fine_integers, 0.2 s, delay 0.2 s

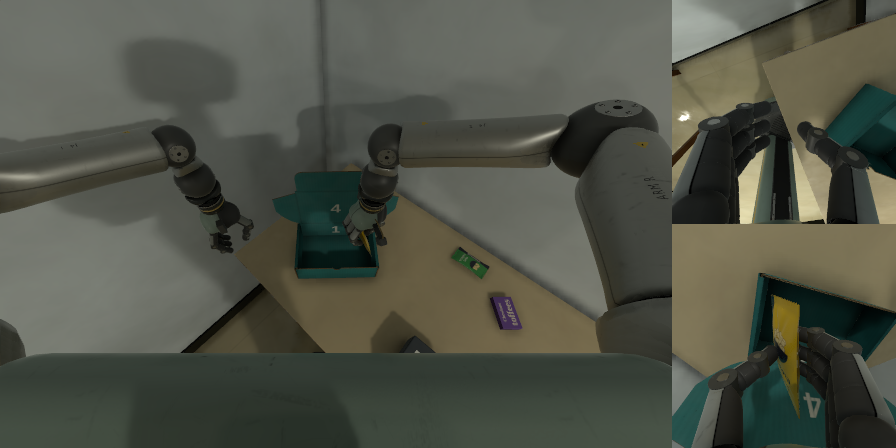R 490 -73 163, 5 5 -100, -35 94 3, 13, tips 0 -15 144, 23 15 146, 0 16 146, -23 15 146. L 478 283 149, -6 -5 -100, 41 -91 2, 30, tips 0 25 145, 23 -23 147, 0 -23 146, -23 -23 147. Base. Head 0 57. Camera 126 1 776, 54 0 -84, 0 -100 0
49015,-7337,16291,-5392,30323,642,1281,0,-1498,14357,2303,1536,14575,0,1553,14625,-2303,1501,14605,47759,28322,14923,30336,6444,-1068,3036,0,2485,14480,2303,-2301,14660,0,-2321,14621,-2303,-2313,14685,0,0,0,3,9945

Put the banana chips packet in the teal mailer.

50366,-4899,14823,-526,30633,806,38,0,-817,14072,2303,1177,14447,0,1370,14565,-2303,1186,14501,47783,28340,14914,30338,6446,-1063,3004,0,2474,14486,2303,-2310,14700,0,-2367,14618,-2303,-2322,14695,-5,7,1,1,9945
